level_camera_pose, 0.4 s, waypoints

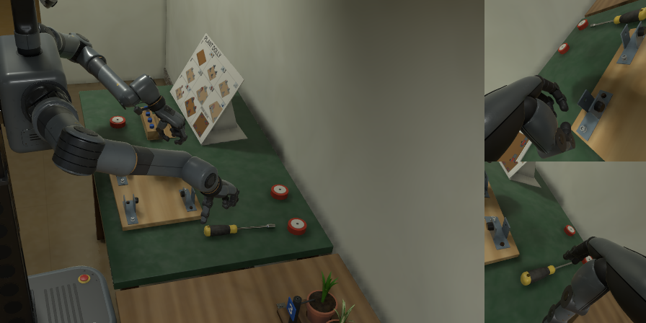R 30 1079 1260, 1 100 0, 63 -1 78, 96, tips 17 -13 122, 29 102 125, 6 107 124, -13 40 66. L -141 1129 1668, 1 100 1, -99 0 14, 8, tips 17 -29 107, 25 -63 109, 6 -44 75, -13 -40 67. Base. Camera 2022, 5 58 81, 100 -9 0
R507770565501600500563499578096t500500500i500500500m500500500r500500500 L465782667501600501401500514008t500500500i500500500m500500500r500500500 B500500500

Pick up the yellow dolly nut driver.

R508771571500600500548499588076t500514501i499489500m500486500 L462781674501600501401500514008
